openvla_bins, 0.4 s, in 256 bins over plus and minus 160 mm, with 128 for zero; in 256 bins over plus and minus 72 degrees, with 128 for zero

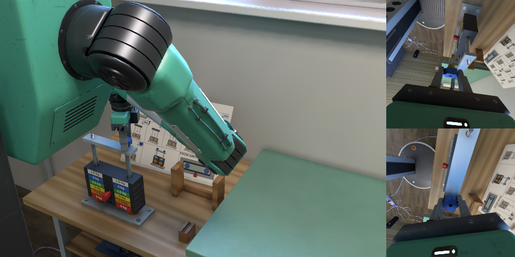R -202 45 1248, 1 88 48, 9 -48 87, 34. L -378 -15 1254, 56 82 9, 50 -42 76, 35. Base. Camera 920, -1 -87 -48

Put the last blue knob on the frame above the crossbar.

128 128 128 128 92 108 112 128 128 128 128 128 128 1 128 128 128
